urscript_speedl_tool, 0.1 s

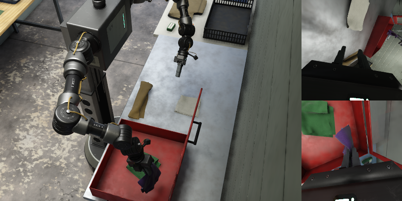R -47 1341 677, 33 94 -11, 88 -35 -31, 5. L 136 1427 1389, -24 66 -71, -22 -75 -63, 37. Base. Camera 1545, -2 77 64, 100 3 0

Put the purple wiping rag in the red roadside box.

speedl(in_tool([-0.062, -0.044, 0.126, -0.07, -0.01, 0.03]), a=5) # right
rq_move(245) # right
speedl(in_tool([0.000, 0.000, 0.000, 0.00, 0.00, 0.00]), a=5) # left
rq_move(169) # left
set_base([0.000, 0.000, 0.00])
